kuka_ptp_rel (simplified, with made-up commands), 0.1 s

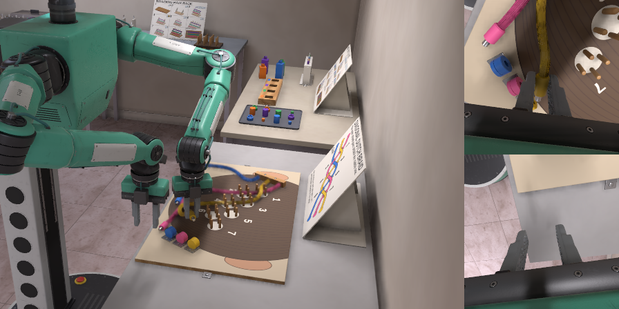R joints 97 69 -121 132 -105 70 -26, 396 -310 150, 0 0 -100, 100 3 0, 38. L joints 83 0 -113 90 82 -68 30, 467 -112 68, 0 1 -100, 90 44 0, 17. Torso joints 732. Base. Camera 783 -1389 882, -14 89 -42, 98 18 5

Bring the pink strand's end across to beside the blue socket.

R: PTP_REL {A1 0.07, A2 0.03, A3 0.03, A4 0.04, A5 0.08, A6 0.07, A7 -0.01}
L: PTP_REL {A1 -1.21, A2 -1.19, A3 -0.09, A4 -3.27, A5 0.18, A6 0.34, A7 0.29}
L: GRIP(0.0)
